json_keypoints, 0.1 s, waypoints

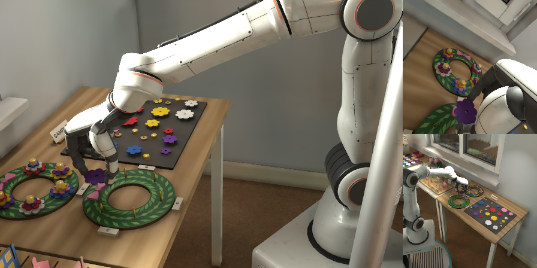R 484 378 85, 2 0 -100, 95 30 2, 32, tips 22 29 177, 21 102 178, 9 62 99, -14 58 88, -30 57 79. Base. Camera -297 754 683, 64 -57 -52, -67 -74 -2
{"arm": {"points": [481.0, 378.0, 204.9, 459.0, 370.0, 84.4, 508.5, 385.9, 85.5], "thumb": [21.5, 28.9, 176.7], "index": [21.5, 102.4, 178.0], "middle": [8.6, 62.1, 98.9], "ring": [-13.9, 57.8, 87.9], "little": [-30.0, 56.8, 79.2]}, "base": [0.0, 0.0, 0.000]}

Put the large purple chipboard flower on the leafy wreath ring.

{"arm": {"points": [468.5, 385.3, 199.6, 451.2, 380.4, 79.5, 487.4, 391.5, 79.8], "thumb": [21.7, 31.8, 175.8], "index": [21.8, 98.3, 177.4], "middle": [8.6, 62.1, 98.8], "ring": [-14.1, 57.9, 88.1], "little": [-29.8, 56.3, 79.8]}, "base": [0.1, 0.2, 0.000]}
